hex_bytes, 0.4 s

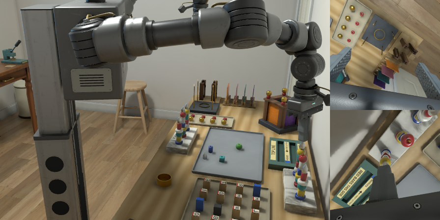R 404 436 903, 5 100 -6, -80 1 -60, 0. L 153 258 1539, 0 100 0, -6 0 100, 110. Camera 592, 0 36 93, 100 0 0

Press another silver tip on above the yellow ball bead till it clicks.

80280B851800800800FFF800800800800800800000
